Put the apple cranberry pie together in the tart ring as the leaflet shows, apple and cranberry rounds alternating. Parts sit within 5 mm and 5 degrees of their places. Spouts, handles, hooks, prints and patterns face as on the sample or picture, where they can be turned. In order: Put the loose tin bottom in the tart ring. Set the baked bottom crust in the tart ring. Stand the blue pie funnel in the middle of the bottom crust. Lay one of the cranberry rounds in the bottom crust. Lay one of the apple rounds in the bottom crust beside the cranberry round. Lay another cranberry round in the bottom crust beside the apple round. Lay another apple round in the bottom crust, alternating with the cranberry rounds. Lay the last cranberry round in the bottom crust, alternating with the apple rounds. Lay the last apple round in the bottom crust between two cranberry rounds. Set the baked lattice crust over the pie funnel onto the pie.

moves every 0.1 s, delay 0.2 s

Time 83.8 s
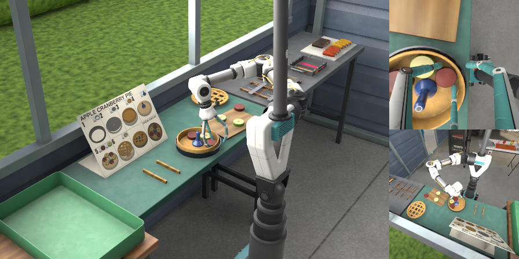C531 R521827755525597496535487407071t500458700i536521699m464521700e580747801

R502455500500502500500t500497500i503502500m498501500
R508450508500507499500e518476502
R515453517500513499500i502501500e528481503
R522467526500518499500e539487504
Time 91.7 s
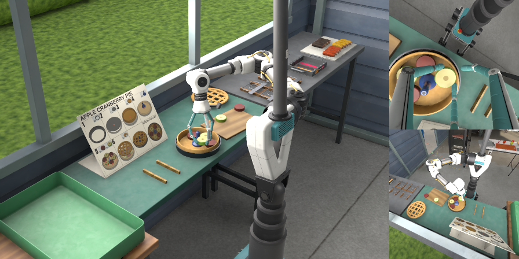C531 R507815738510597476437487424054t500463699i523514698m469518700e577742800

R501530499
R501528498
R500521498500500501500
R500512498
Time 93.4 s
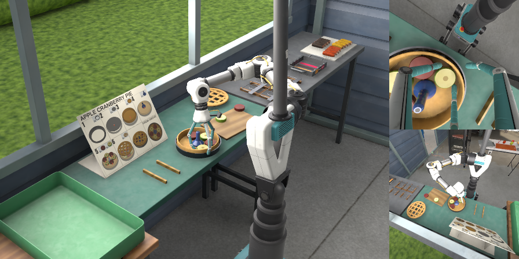C531 R508827738509597476438487423071t500458699i536521699m463521700e577748800

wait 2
R500492498
R500483498
R500466499e503483500
R502453502500499500500t500498500i503502500m498501499e506476500
R508448514501495502500e520476503
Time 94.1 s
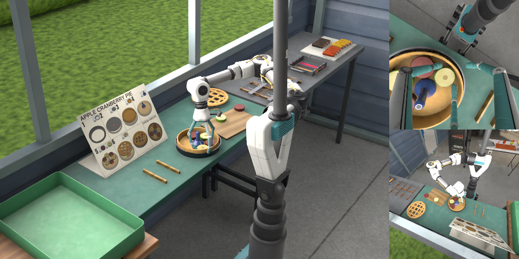C531 R508823738509597476438487423071t500458699i536521699m463521700e577746800

R515453529501491504500m498501500
R523469545501487506500
R527483555501484507500
R530493560501483507500
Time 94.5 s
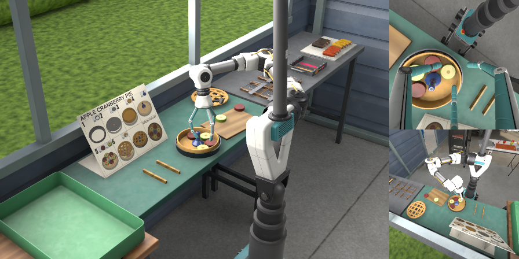C531 R511808746507597478445485418076t500456699i538522699m461523700e586739801

R530497561502482508500
R530498562502482508500
R530499562502482508500
R530499562502482508500e550505494
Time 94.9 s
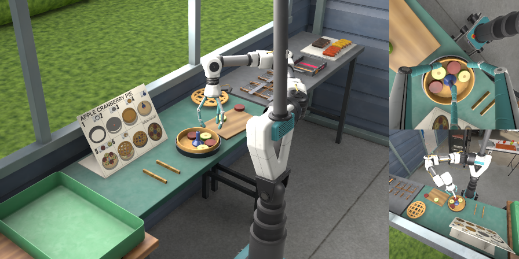C531 R521806767502598480464482409076t500456699i538522699m461523700e605742802

R530499562502481508500e545505493
R530499562502481508500e541505492
R530498563502481508500e538504491
R531498563502482508500
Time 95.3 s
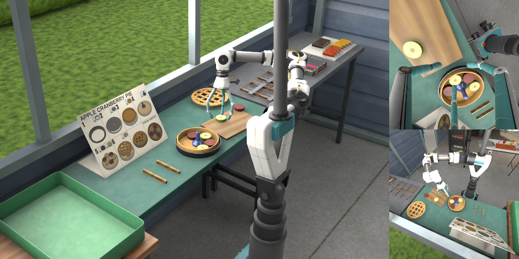C531 R530807788497598481485480403076t500456699i538522699m461523700e621744801

R531498562502482508500
R531499562502482508500
R530499563503482508500
R530499563503482508500
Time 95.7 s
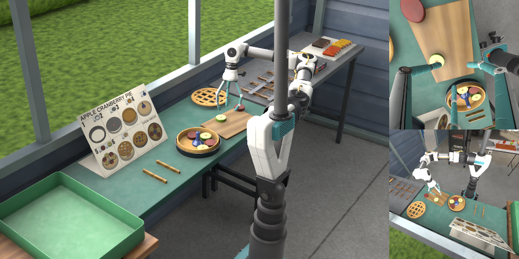C531 R540806809492598481507481402076t500456699i538522699m461523700e631745798

R530500562503482508500
R528507557502483508500
R525516549502485507500
R517521533502490505500
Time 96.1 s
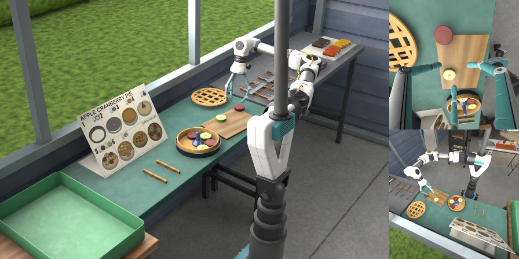C531 R549807830486597480529485405076t500456699i538522699m461523700e634746797

R510520518502494502500
R504513506
R501506501501499500500
R500501499
